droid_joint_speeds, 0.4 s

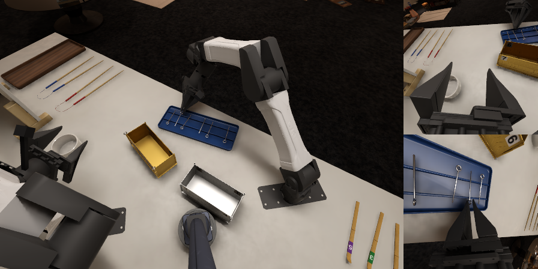R joints 24 51 62 63 52 30, 419 -4 835, -20 59 -79, 14 81 57, 9. L joints -60 -44 156 52 26 83, 264 312 950, 84 -34 -43, -51 -78 -37, 75. Camera -75 -1 1394, 55 -8 -83, -15 -99 0

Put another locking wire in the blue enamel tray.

[0.46, -0.60, 0.49, -0.64, 0.10, -0.76, 0.68, 0.00, 0.00, 0.00, 0.00, 0.00, 0.00, 0.00]
